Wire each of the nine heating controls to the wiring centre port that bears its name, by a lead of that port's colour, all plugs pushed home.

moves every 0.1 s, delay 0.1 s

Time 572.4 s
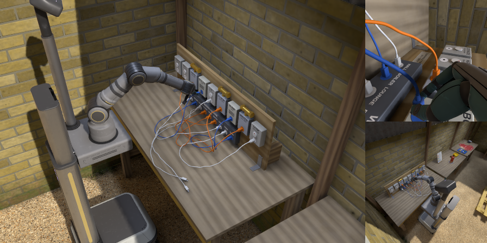C538 R518784669561571535451500587004t513526605i514547606m506538553e445709598

R504499501
R504500502
R504500502
R504500502
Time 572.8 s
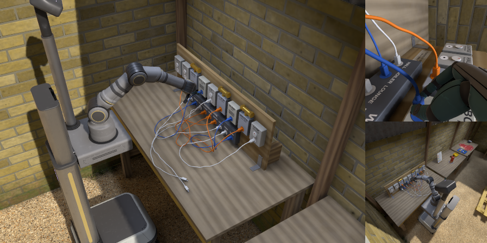C538 R519784670561571534451500587004t514525605i514547606m506538553e446710599

R504500502
hold
hold
R503499500
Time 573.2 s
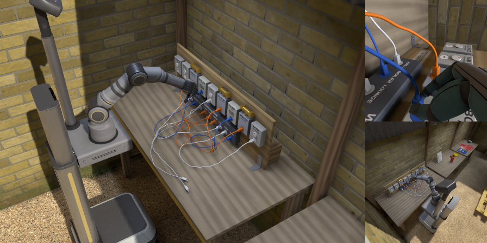C538 R520784671561571534451500587004t515525605i514547605m506538553e446710600

hold
Rt500515495i502487495
R505500500t501523491i504479490m500500501
R507500500t501529487i505474485
